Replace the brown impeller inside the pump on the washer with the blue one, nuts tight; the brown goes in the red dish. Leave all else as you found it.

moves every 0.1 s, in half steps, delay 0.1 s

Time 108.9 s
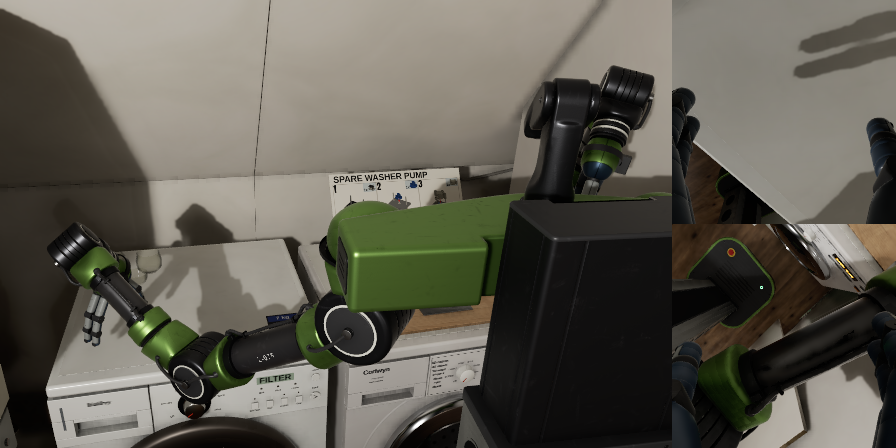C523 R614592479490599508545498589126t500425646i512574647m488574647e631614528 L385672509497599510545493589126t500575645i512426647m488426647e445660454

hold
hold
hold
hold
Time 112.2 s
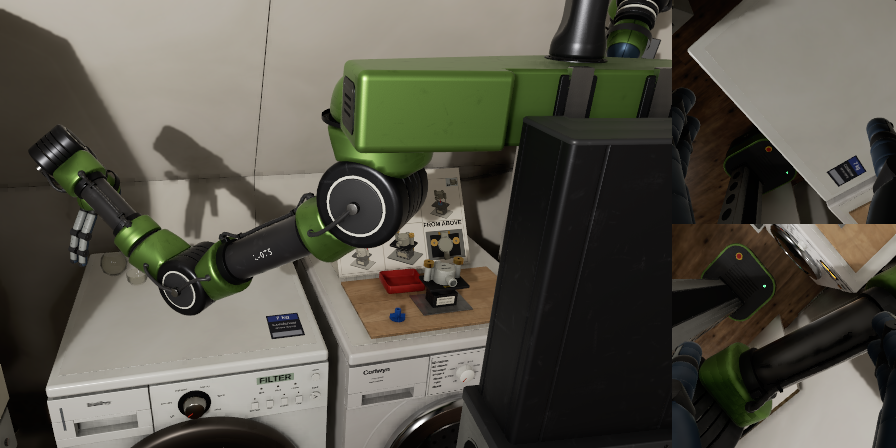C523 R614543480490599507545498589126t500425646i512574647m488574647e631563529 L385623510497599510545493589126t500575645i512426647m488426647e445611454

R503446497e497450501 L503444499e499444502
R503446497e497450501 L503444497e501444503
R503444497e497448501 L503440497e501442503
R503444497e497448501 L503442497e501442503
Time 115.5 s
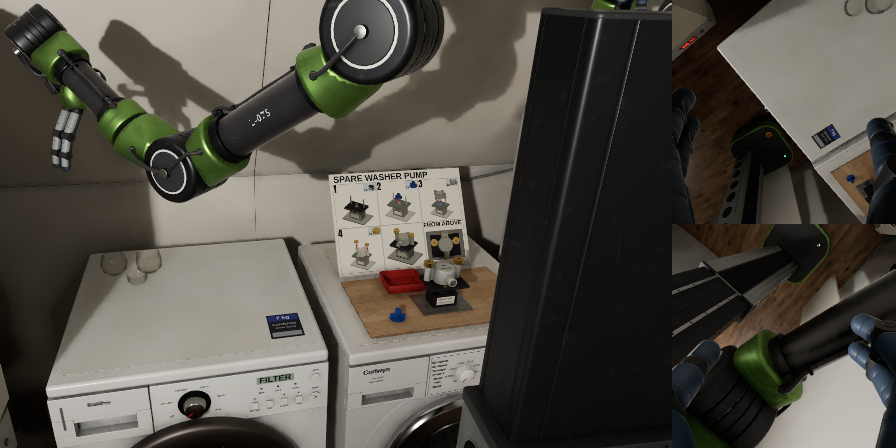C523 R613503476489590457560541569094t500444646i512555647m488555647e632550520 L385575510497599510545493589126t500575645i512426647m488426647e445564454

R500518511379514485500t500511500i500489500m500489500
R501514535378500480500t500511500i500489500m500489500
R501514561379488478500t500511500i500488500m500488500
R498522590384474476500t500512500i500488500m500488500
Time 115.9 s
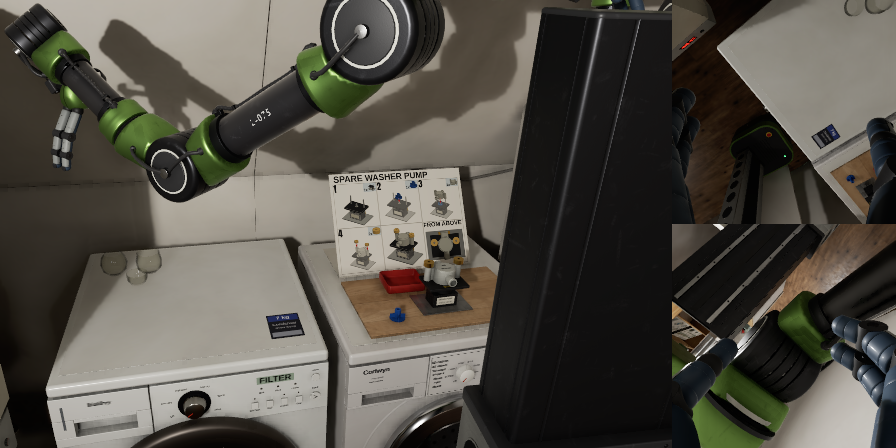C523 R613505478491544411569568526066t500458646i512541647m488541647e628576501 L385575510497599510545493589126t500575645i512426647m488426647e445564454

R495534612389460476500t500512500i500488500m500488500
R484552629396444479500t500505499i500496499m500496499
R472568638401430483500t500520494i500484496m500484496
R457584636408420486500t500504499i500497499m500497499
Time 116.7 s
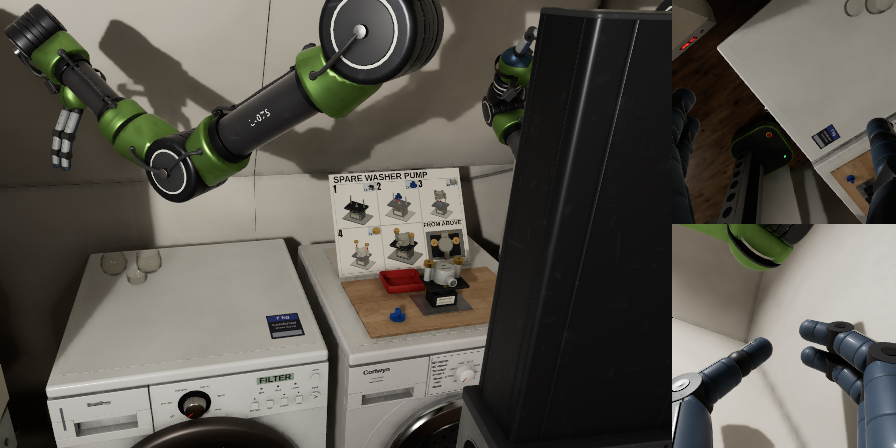C523 R605523517552442438577563505025t500479644i512522645m488522645e612596471 L385575510497599510545493589126t500575645i512426647m488426647e445564454

R468614567407418494500
R486610561402424492500
R502604564397432488500
R515598573390446483500
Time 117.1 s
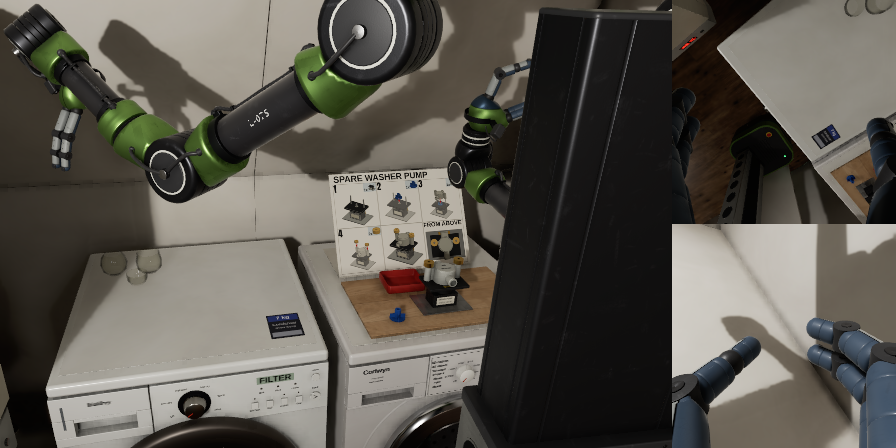C523 R600540530564423501577564506035t500473646i512526647m488526647e616603449 L385575510497599510545493589126t500575645i512426647m488426647e445564454

R523592585387460480500
R527588593391476477500
R529582592402488475500
R527568576422494479500
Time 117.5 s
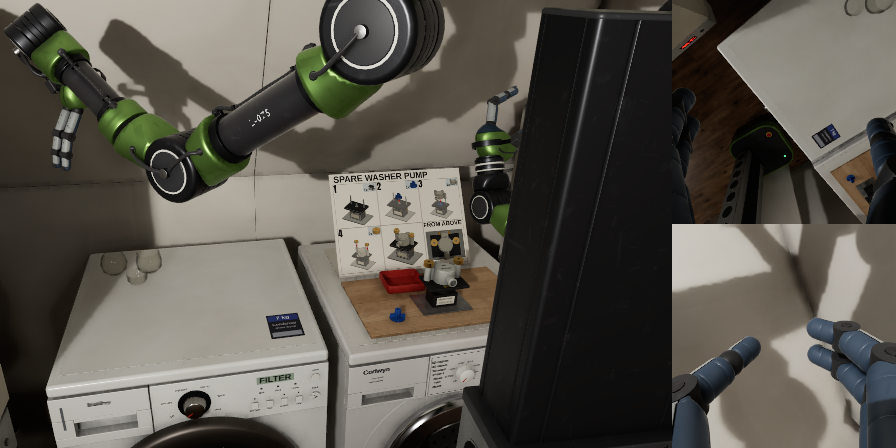C523 R602555545550435557584553487035t500473646i512526647m488526647e625604431 L385575510497599510545493589126t500575645i512426647m488426647e445563454

R525552556444498484500
R519530532465500490500
R514514514
hold
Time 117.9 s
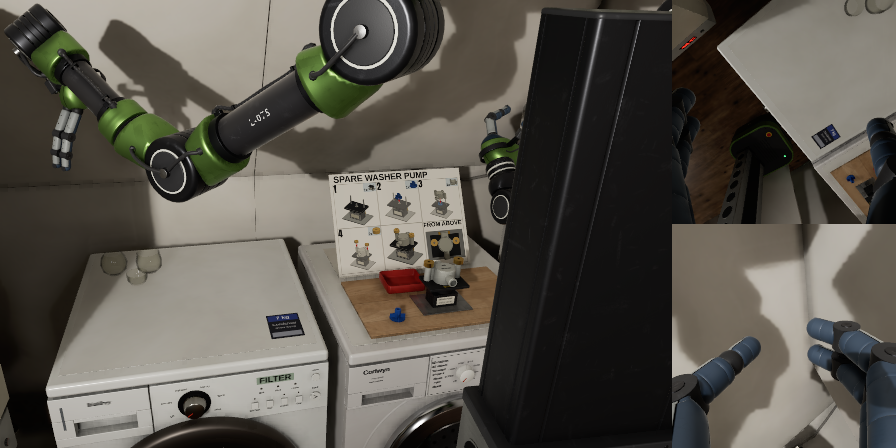C523 R605564554544451575588540474035t500473646i512526647m488526647e626603427 L385575510497599510545493589126t500575645i512426647m488426647e445563454

hold
hold
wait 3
R505496498
hold
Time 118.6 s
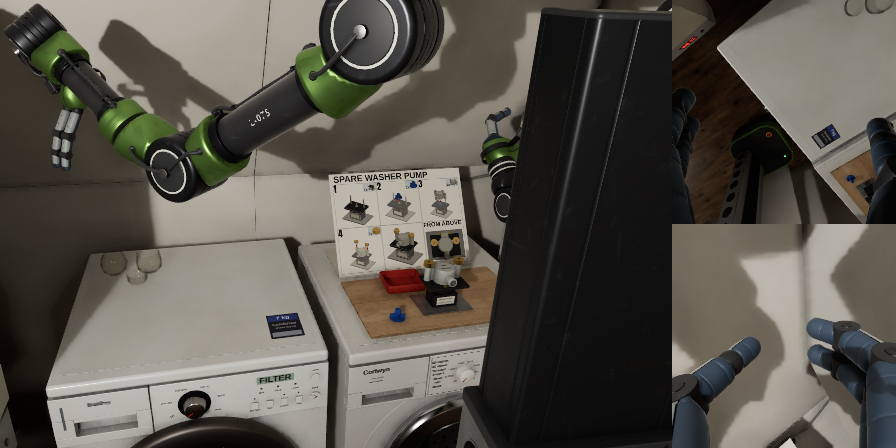C523 R605564555544453576588539473035t500473646i512526647m488526647e626603426 L385575510497599510545493589126t500575645i512426647m488426647e445563454

hold
hold
hold
R504504502498500499500
R505516509492500499500
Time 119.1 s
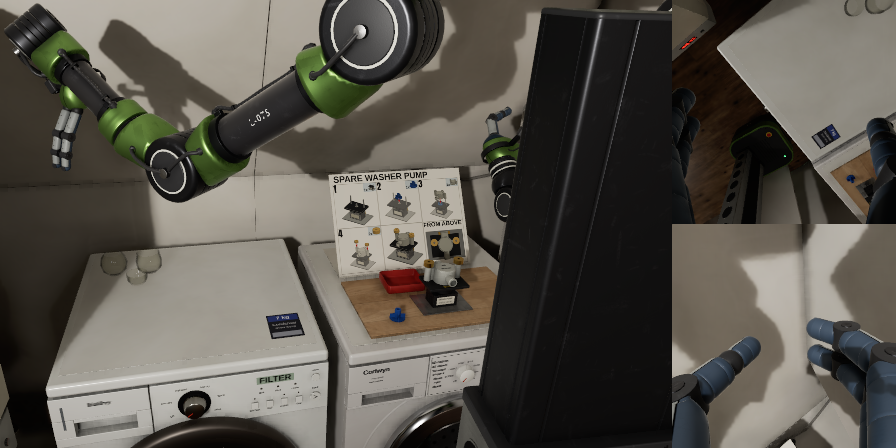C523 R606564555544453576588539473035t500473646i512526647m488526647e626603426 L385575510497599510545493589126t500575645i512426647m488426647e445563454

R507536520481500499500
R508560533470498500500
R510586543456498501500
R510612549445496501500
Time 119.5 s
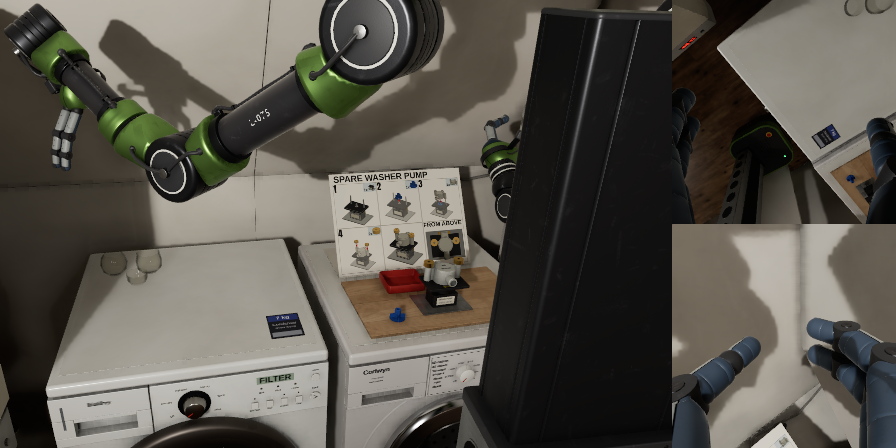C523 R607573560544464582588535469035t500473646i512526647m488526647e626603426 L385575510497599510545493589126t500575645i512426647m488426647e445563454

R508638549435492501500
R493660553426486506500
R469676561417480518500
R444684562409476527500
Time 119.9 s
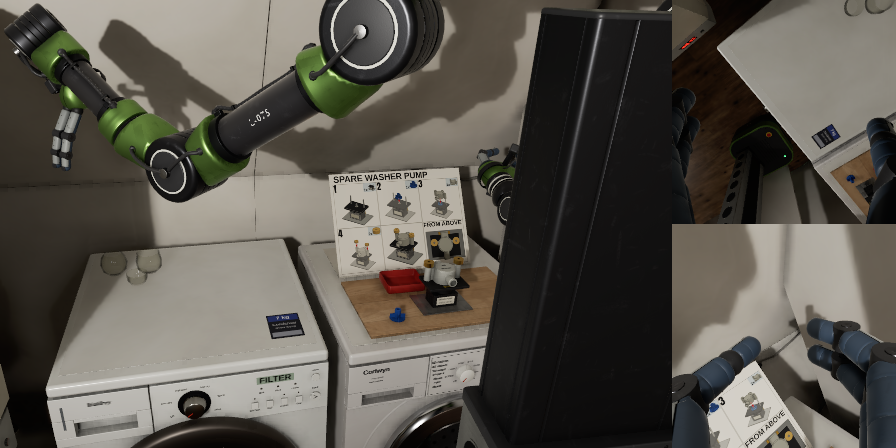C523 R605597569539498592590524463035t500473646i512526647m488526647e625604428 L385575510497599510545493589126t500575645i512426647m488426647e445563454

R429688553404476534500
R415682539400478539500
R403668521396484542500
R398644501394492543500
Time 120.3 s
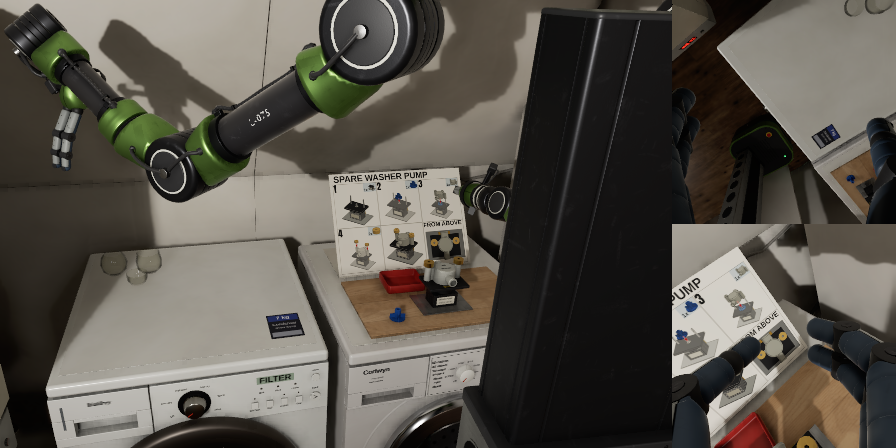C523 R592628577523552582590522461035t500473646i512526647m488526647e621604441 L385575510497599510545493589126t500575645i512426647m488426647e445563454

R404616482393498538500
R413586464398504532500
R427560453405508526500
R438536446413512518500
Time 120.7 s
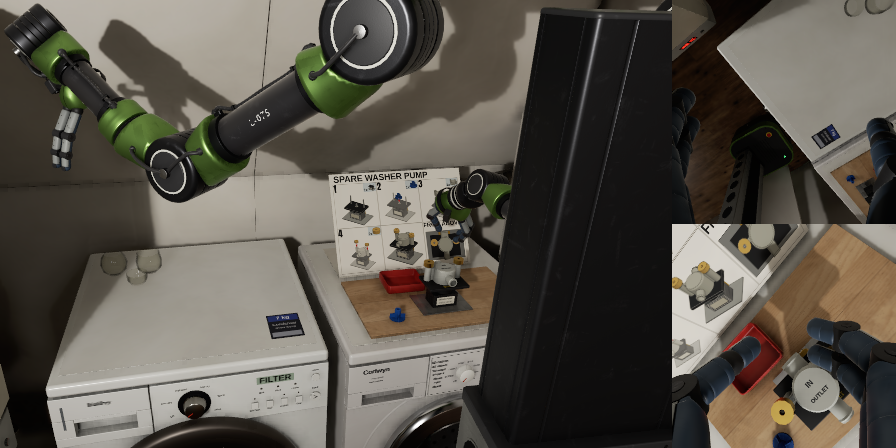C523 R577646572509590542586514450035t500473646i512526647m488526647e615600458 L385575510497599510545493589126t500575645i512426647m488426647e445564454

R451516445423512514500
R461500452436512508500
R471490466452512506500
R478486480469512502500
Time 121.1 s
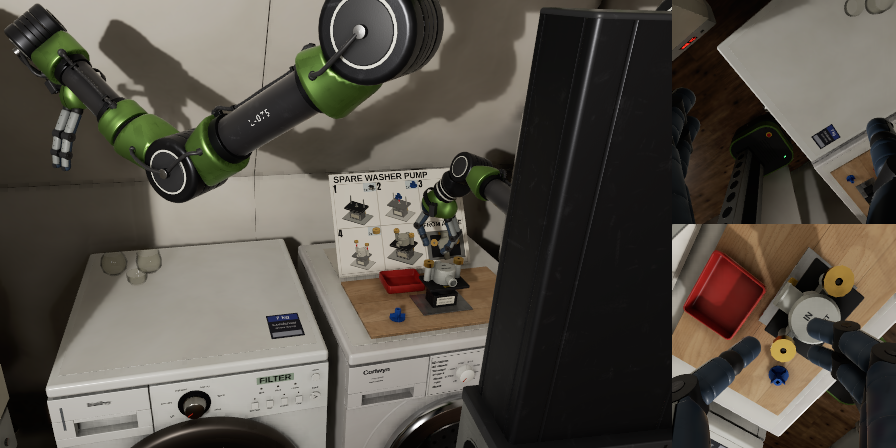C523 R569648564505600505581499442035t500473646i512526647m488526647e611596470 L385575510497599510545493589126t500575645i512426647m488426647e445564454

R487488490482508501500
hold
hold
hold
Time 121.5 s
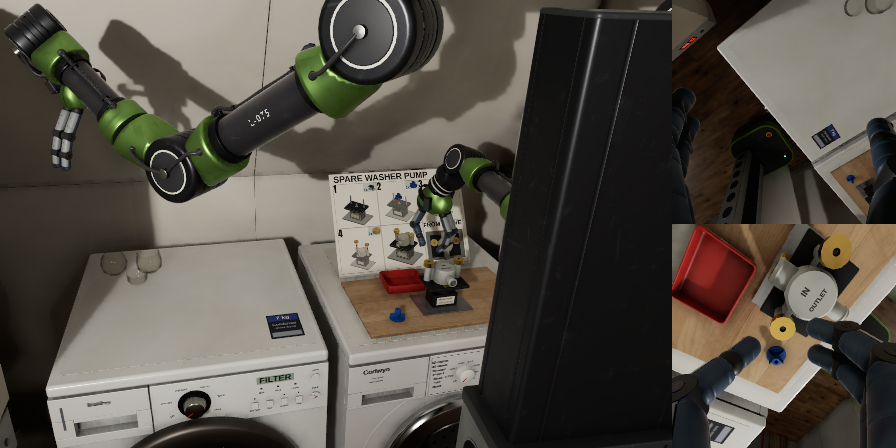C523 R567647563504600497579495439035t500473646i512526647m488526647e609595473 L385575510497599510545493589126t500575645i512426647m488426647e445564454

hold
hold
B498502498
B495505495
B495505495
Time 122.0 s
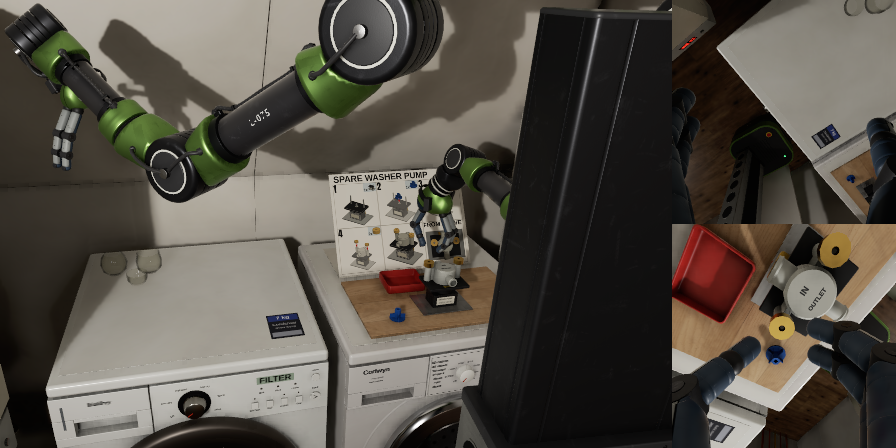C523 R568647562504600497579495439035t500473646i512526647m488526647e609595471 L385575511497599510546493589126t500575645i512426647m488426647e445564454

hold
hold
R504500502
hold
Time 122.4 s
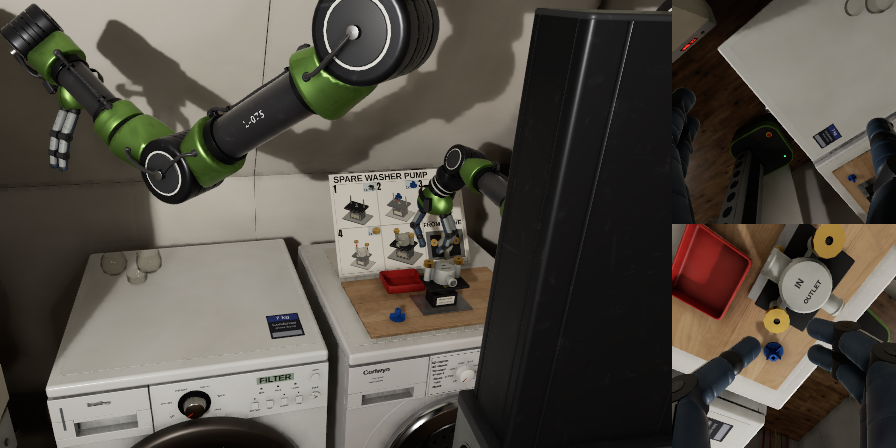C523 R567646561504600497579495439035t500473646i512526647m488526647e609595471 L384575510497599510546493588126t500575645i512426647m488426647e445564454

hold
hold
hold
hold
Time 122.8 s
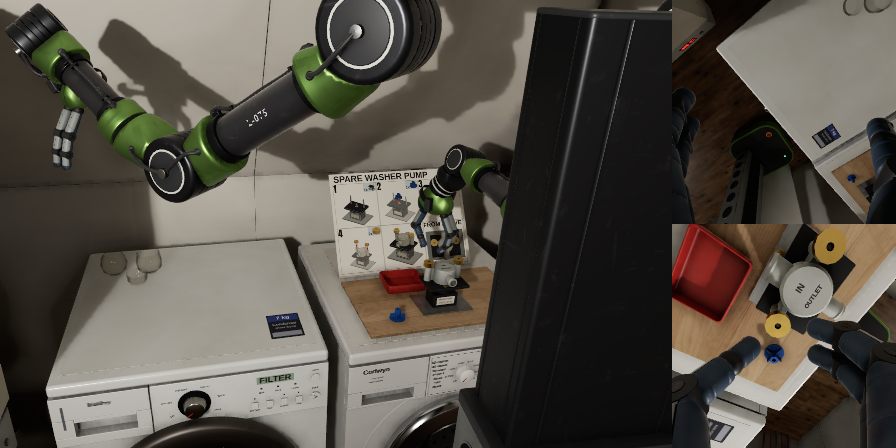C523 R568647561504600497579495439035t500473646i512526647m488526647e609595471 L385575510497599510546493588126t500575645i512426647m488426647e445564454

hold
hold
hold
hold
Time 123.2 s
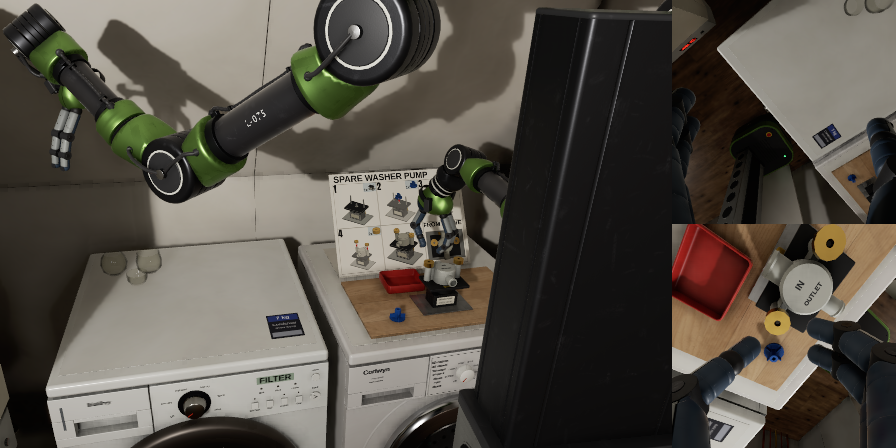C523 R567647561504600497579495439035t500473646i512526647m488526647e609595471 L384575510497599510546493588126t500575645i512426647m488426647e445564454

R499524502500498500500
R497550503500494500500
R497566503
R497564501
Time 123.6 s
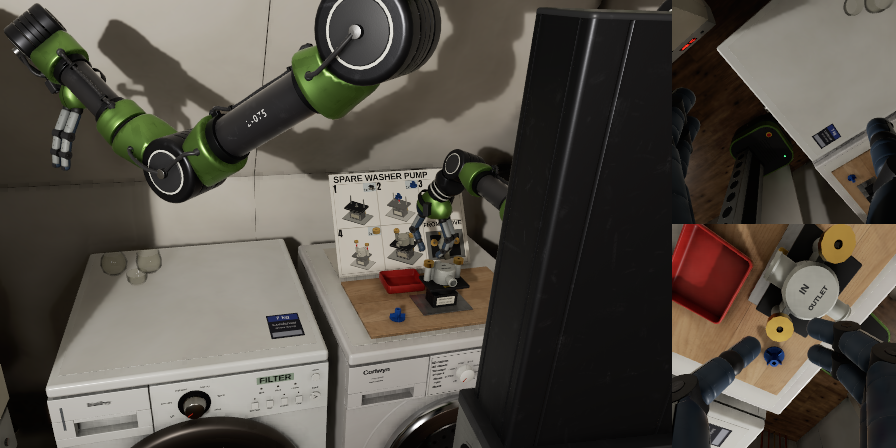C523 R567653562505600497580494440035t500473646i512526647m488526647e608594472 L384575510497599510546493588126t500575645i512426647m488426647e445564454

R500544500
hold
hold
hold
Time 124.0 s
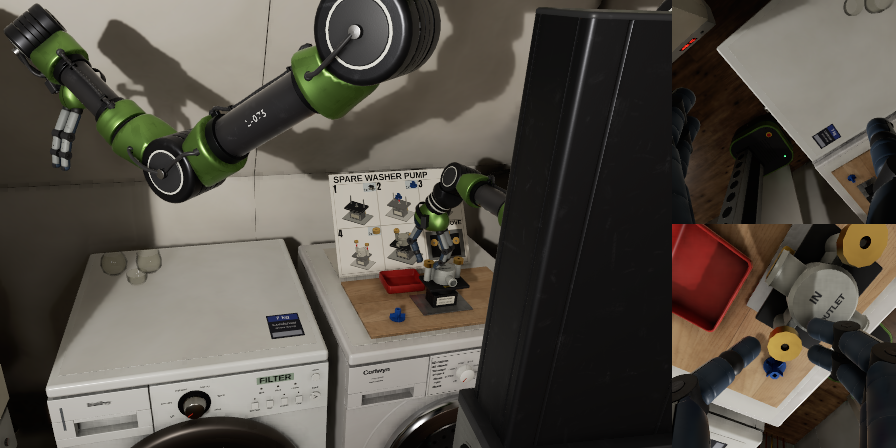C523 R567658562504600497580495441035t500473646i512526647m488526647e608594472 L384575510497599510546493588126t500575645i512426647m488426647e445564454

hold
hold
Rt500505500i500496500m500496500
Rt500506500i500495500m500495500
Rt500506500i500495500m500495500
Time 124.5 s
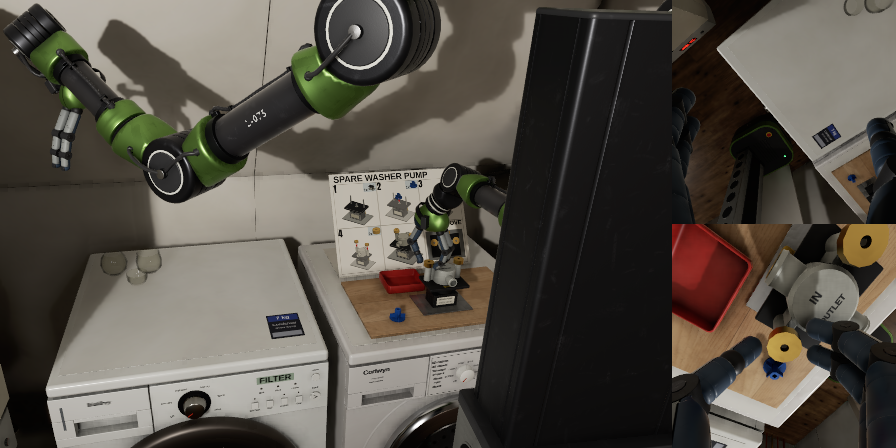C523 R567658562504600497580495441029t500477646i512523647m488523647e608594472 L384575510497599510546493588126t500575645i512426647m488426647e445564454

Rt500506500i500495500m500495500
Rt500502500i500498500m500498500
Rt500508497i500495498m500495498
R503500499500496500500t500517492i500488495m500488495
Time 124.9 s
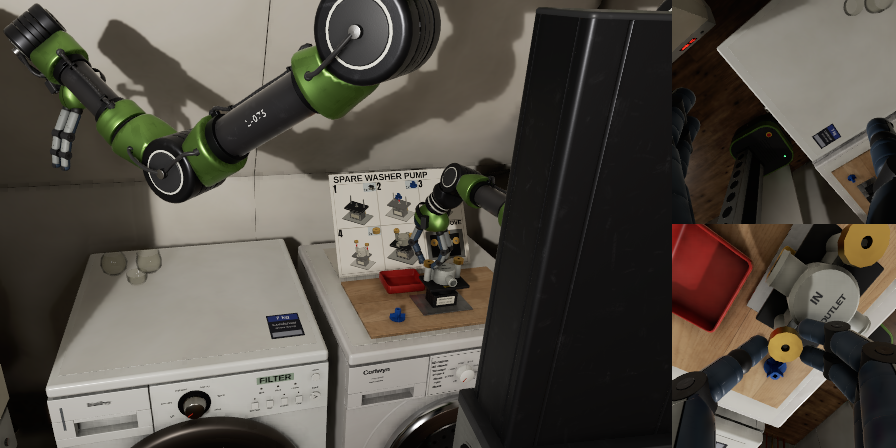C523 R566658562504600497580495441021t500480646i512519646m488519646e608594472 L384575510497599510546493588126t500575645i512426647m488426647e445564454

R501500498500476500500t500516493i500490496m500490496
R501500498500452500500t500519491i500488496m500486495
R502500496500418500500t500523489i500484494m500482493
R502500494500388500500t500524488i500483493m500481492
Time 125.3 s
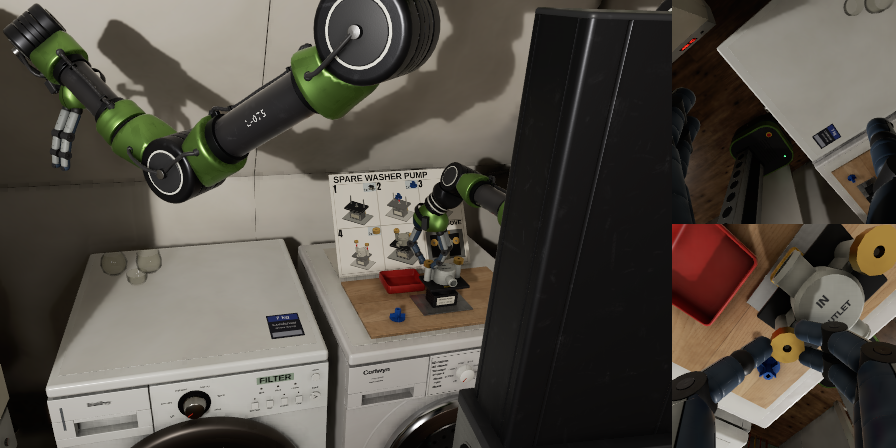C523 R566659562506600498591494459016t500483644i512516645m488517645e608593475 L384575510497599510546493588126t500575645i512426647m488426647e445564454

R504498495499368502500t500525488i500482493m500480492
R503498497499358502500
R503498497499354502500
R503498497499354502500
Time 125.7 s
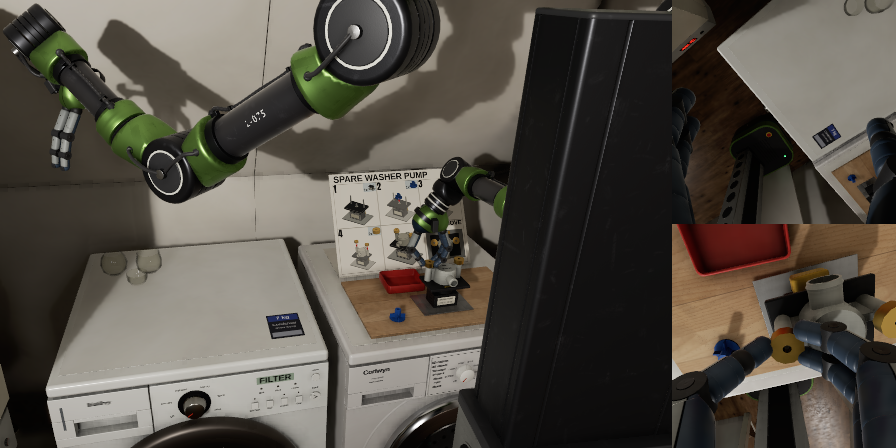C523 R566659562506600503595493531016t500483644i512516645m488517645e606586485 L384575510497599510546493588126t500575645i512426647m488426647e445564454

R503498497497352501500
R503498497497352501500
R504498495497352501500
R504498495498354499500t500524488i500483493
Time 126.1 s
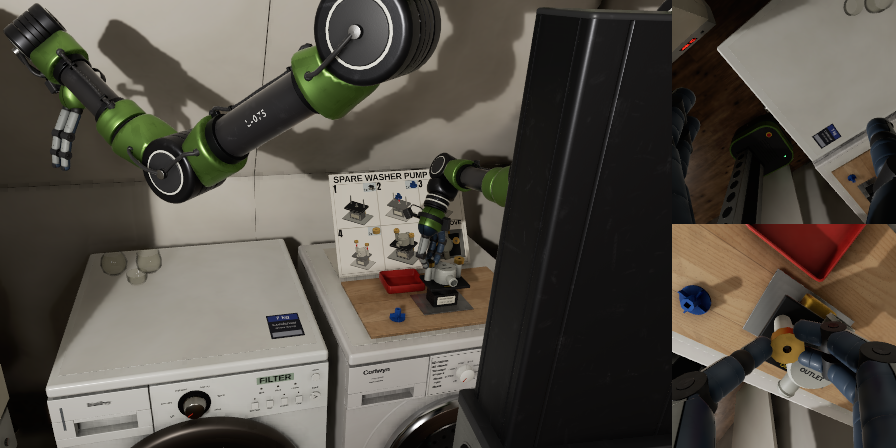C523 R566659562502600507544493590016t500483644i512516645m488517645e600575496 L385575510497599510546493588126t500575645i512426647m488426647e445564454

R506498496498354499500
R506498496497352497500
R506498496497352497500
R504498495499352497500
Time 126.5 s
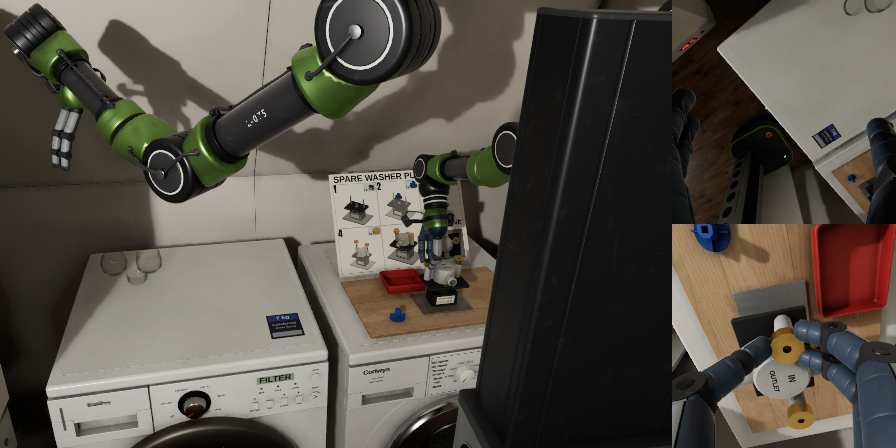C523 R567659562497600506466493594016t500483644i512516645m488517645e592563504 L385575510497599510546493588126t500575645i512426647m488426647e445564454

R505498493499352497500
R505498493502352496500
R504498495502352496500
R502498494502352496500
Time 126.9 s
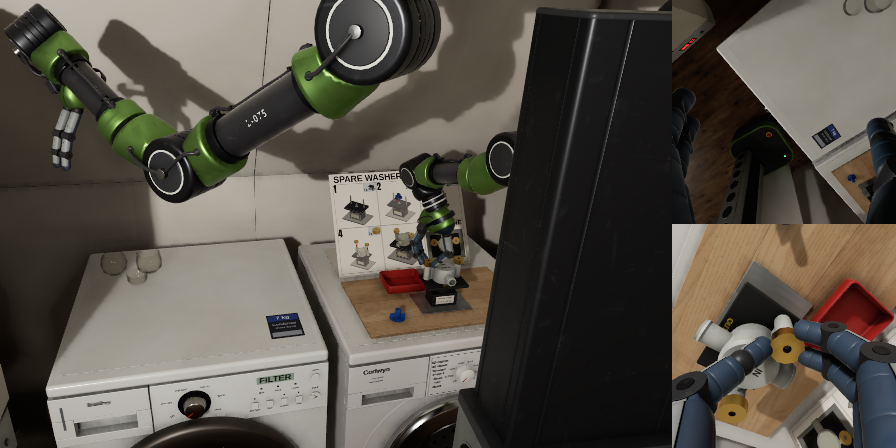C523 R567659563493600503409493541016t500483644i512516645m488517645e591573495 L385575510497599510546493588126t500575645i512426647m488426647e445564454

R502498494502352496500
R502498494502352496500
R503498497503352497500
R503498497503352497500
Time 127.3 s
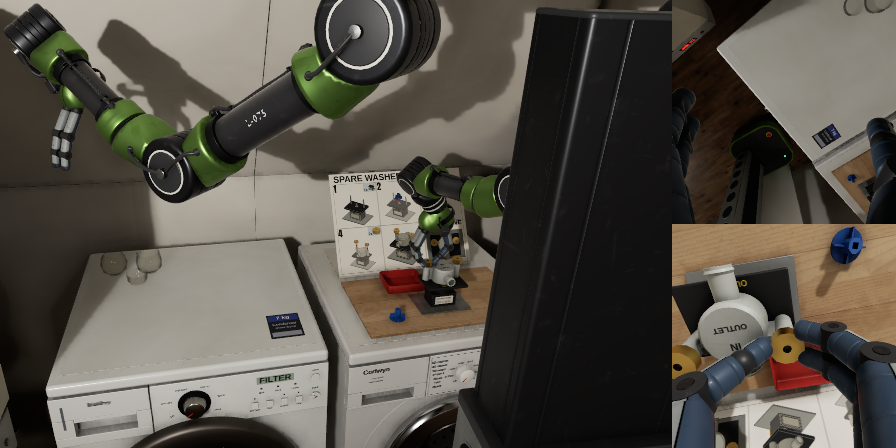C523 R566659562493600497407493463016t500483644i512516645m488517645e595585483 L384575510497599510546493588126t500575645i512426647m488426647e445564454

R503498497503352497500
R503498497505356498500
R504498500504374500500
R504498500504400500500
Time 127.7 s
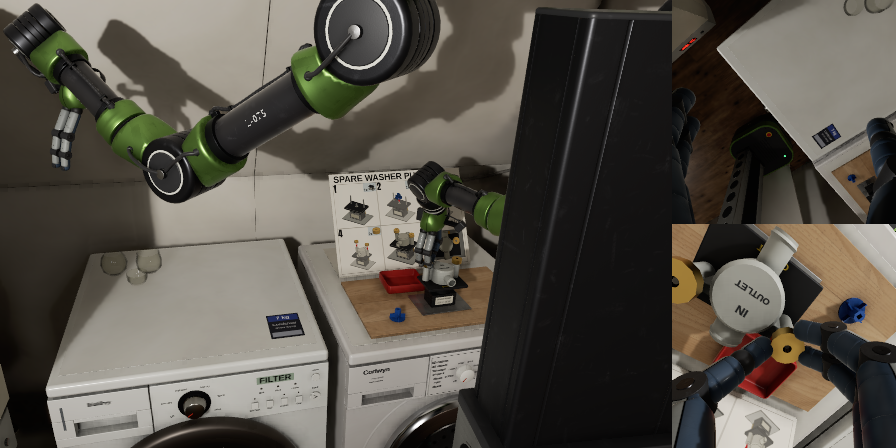C523 R566659562498600493460493409016t500483644i512516645m488517645e601592473 L384575510497599510546493588126t500575645i512426647m488426647e445564454

R504498500504436500500
Rt500523490i500482493
hold
R504498500502494501500
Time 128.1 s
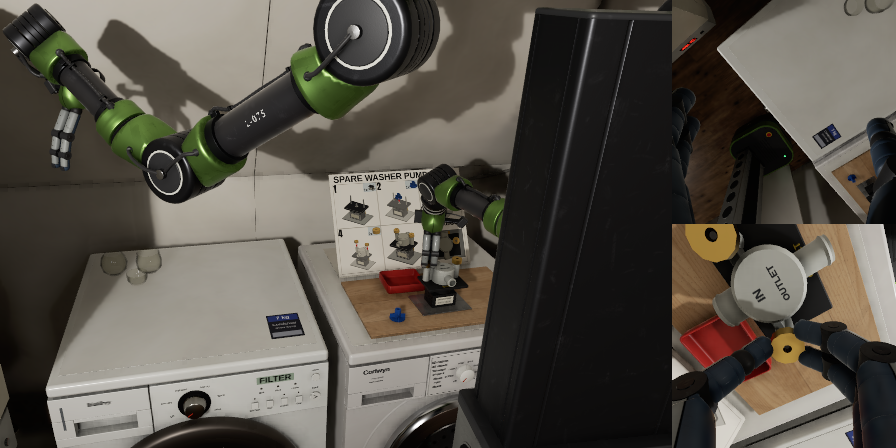C523 R566658562500600494486494401016t500483644i512516645m488517645e603594471 L384575510497599510546493588126t500575645i512426647m488426647e445564454

hold
Rt500521490i500483493m500481492
hold
Rt500515494i500488496m500486495
R506498500502504501500t500505499i500496499m500495499
R506498500502510501500t500499500i500501500m500501500
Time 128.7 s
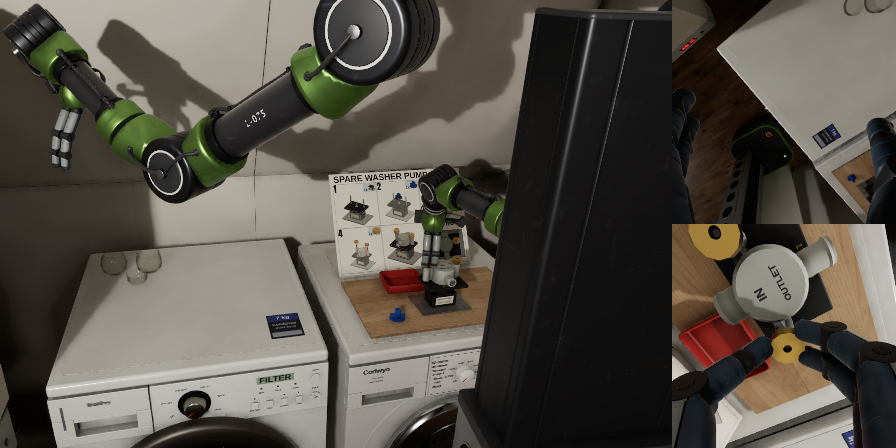C523 R566658562499600495487494401016t500483644i512516645m488518646e603594470 L384575510497599510546493588126t500575645i512426647m488426647e445564454

R507498499500530500500t500498500i500502500m500502500
R505498498500554500500t500497500i500503500m500502500
R504496495500590500500t500496500i500504500m500503500
R502496494500622500500t500494500i500506500m500505500
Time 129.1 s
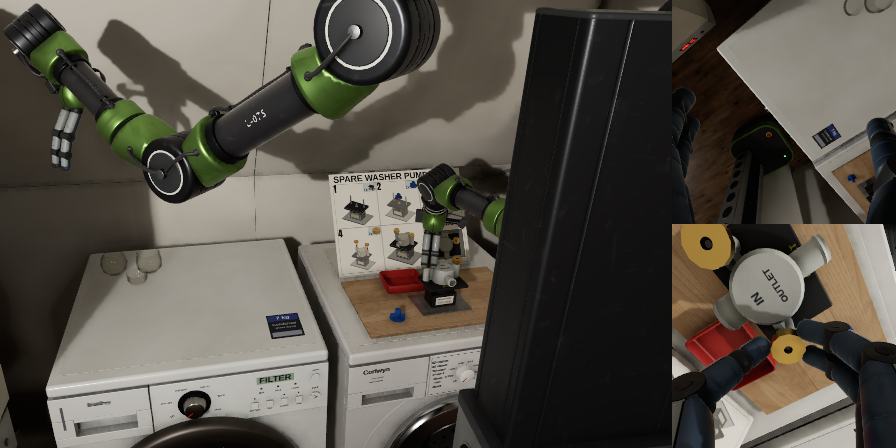C523 R567658562498600494469494405023t500480645i512519646m488522646e602593472 L385575510497599510546493588126t500575645i512426647m488426647e445564454

R502494494500642500500t500494501i500505501m500505500
R502494494501652498500i500504501m500503500
R502496494501656498500
R502496494501658498500t500499500
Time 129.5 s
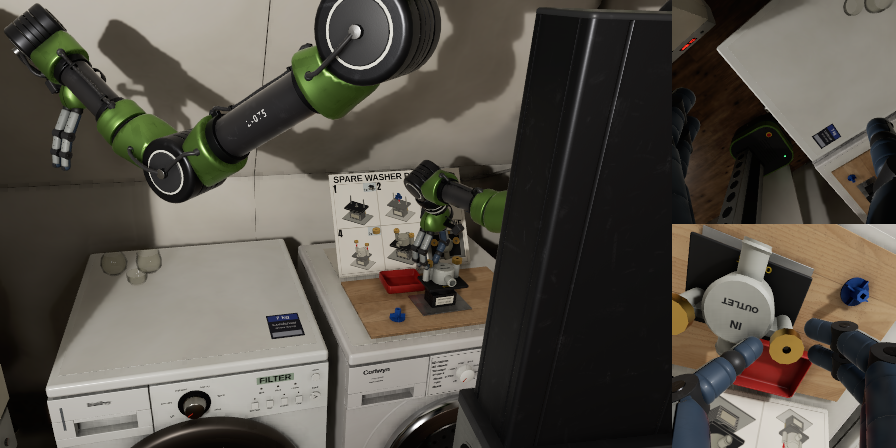C523 R566658561494600497412493453034t500474646i512525646m488526646e595586481 L384575510497599510546493588126t500575645i512426647m488426647e445564454

R502496494499658497500t500499500i500501500
R502496494498658499500
R502494494496658498500
R502494494496658498500
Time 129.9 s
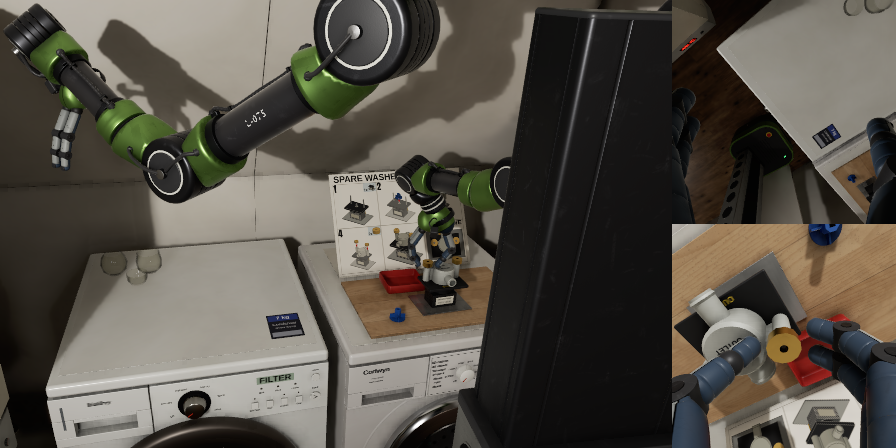C523 R566658561494600503407493536035t500473645i512526647m488526646e591574493 L384575510497599510546493588126t500575645i512426647m488426647e445564454

R500494494496656498500
R502494494497658501500
R500494494497658501500
R502496494497658503500
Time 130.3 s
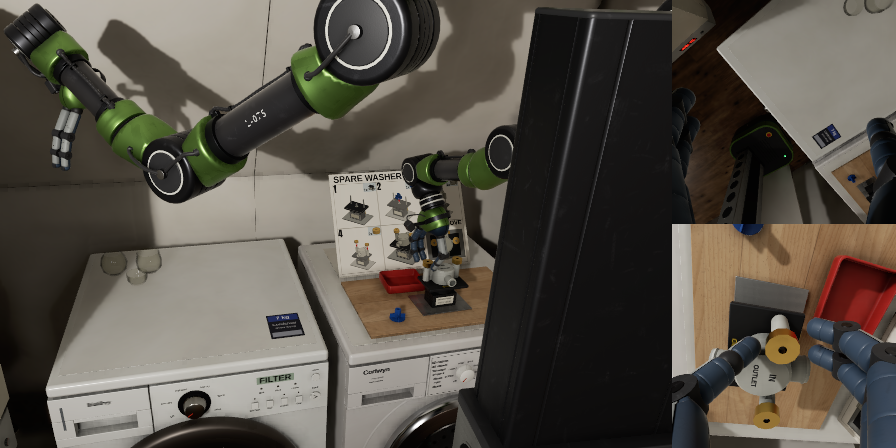C523 R565658562498600507467493594036t500473646i512526647m488526646e593568501 L384575510497599510546493588126t500575645i512426647m488426647e445564454

R502496496497658503500
R501496498498658504500
R500496500498658504500
R500498500498658504500
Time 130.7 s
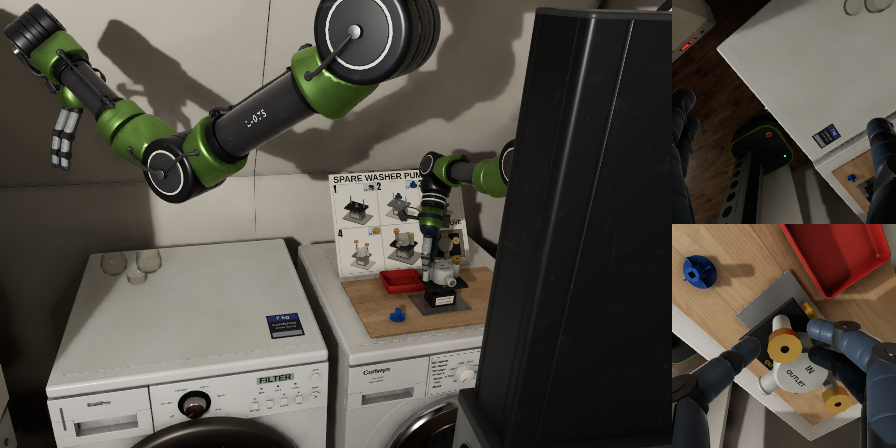C523 R565658562504600505550493587036t500473646i512526647m488526646e601578494 L385575510497599510546493588126t500575645i512426647m488426647e445564453

R502498501500658504500
R502498501500658504500
R503498499501658503500
R503498499503654503500
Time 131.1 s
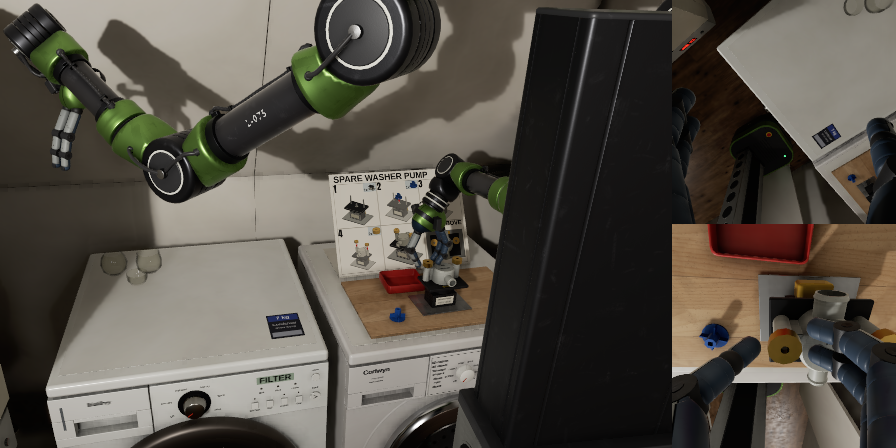C523 R565658562507600500598493519036t500473646i512526647m488526646e606588482 L384575510497599510546493588126t500575645i512426647m488426647e445564454

R502500501503634503500
R502500501505606504500
R501500503505568504500
R502500501504536502500
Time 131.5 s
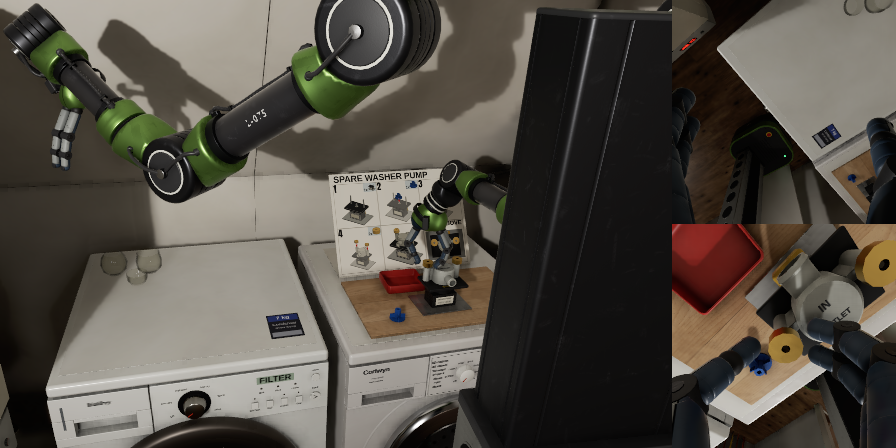C523 R566658562505600496587494451036t500473646i512526647m488526646e607593474 L384575510497599510546493588126t500575645i512426647m488426647e445564454

hold
hold
hold
hold
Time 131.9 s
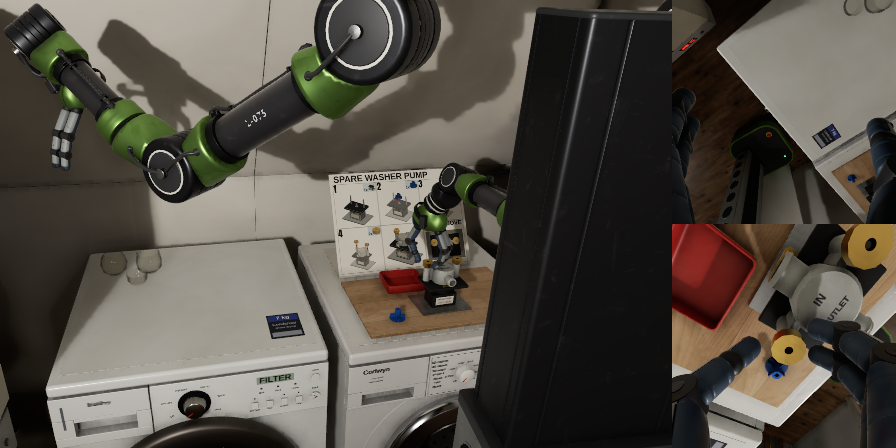C523 R565658563504600497581495442036t500473646i512526647m488526646e607593473 L384575510497599510546493588126t500575645i512426647m488426647e445564454

Rt500504500i500496500m500496500
Rt500505500i500495500m500490500
Rt500505500i500495500m500496500
Rt500505500i500495500m500495500
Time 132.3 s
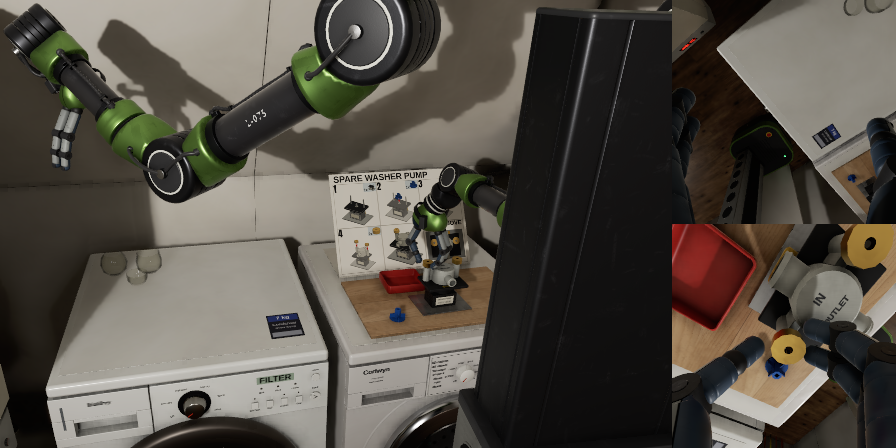C523 R565658563504600497581495442026t500478646i512522647m488521647e608593473 L384575510497599510546493588126t500575645i512426647m488426647e445564454

Rt500505500i500495500m500501500
Rt500502499i500499499m500498499
Rt500504498i500498499m500495499
Rt500506497i500496498m500492498
R501498498500498500500t500502499i500498500m500495499
R502498496500478500500t500504499i500497499m500494498
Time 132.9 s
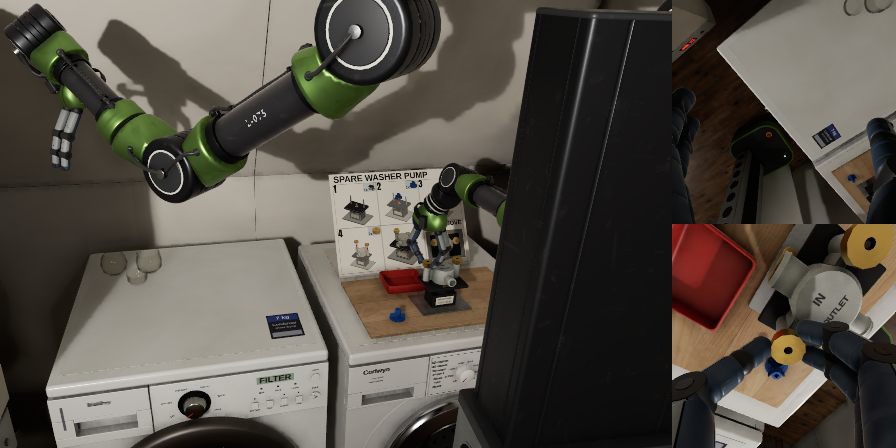C523 R565659563504600497581495442019t500482644i512517646m488520646e607593473 L384575510497599510546493588126t500575645i512426647m488426647e445564454

R502498496500454500500t500505499i500497499m500493498
R502498496500418500500t500506498i500495499m500492498
R502498496500388500500i500496499m500493498
R502498494499368502500t500507498i500496499
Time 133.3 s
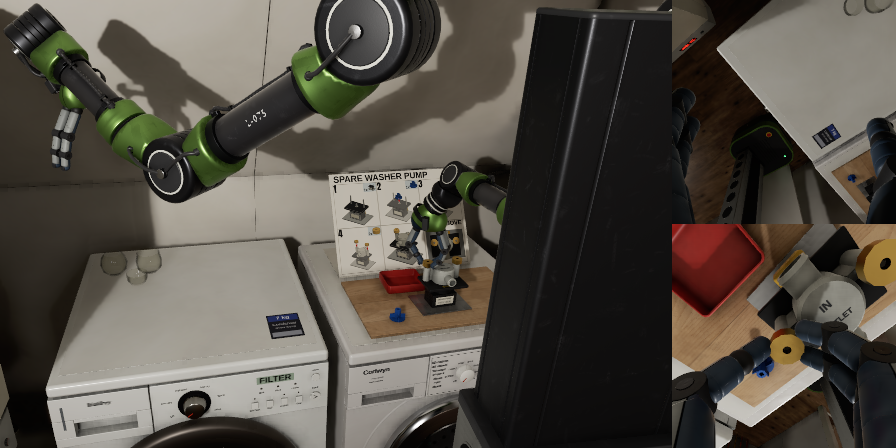C523 R565659562506600499597494475018t500482644i512516646m488518646e607591477 L384575510497599510546493588126t500575645i512426647m488426647e445564454

R500498494499358502500t500508498m500493498
R502498494499354502500t500509497i500495499m500492498
R503498493499354502500t500511496i500495498
R505498493497354501500i500494498m500491497
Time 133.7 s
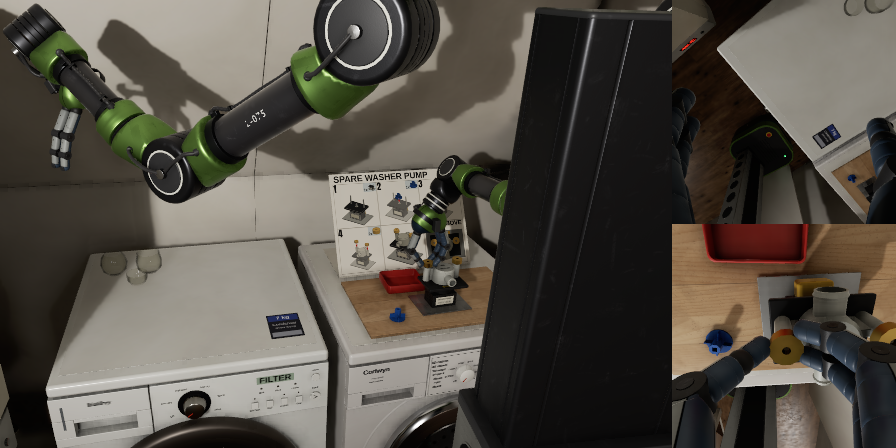C523 R565659562505600504586493550017t500482645i512515645m488518646e604584488 L384575510497599510546493588126t500575645i512426647m488426647e445564454

R506498492497354501500i500495498
R507498492498354499500t500511496
R507498492498354499500
R509496493499354497500
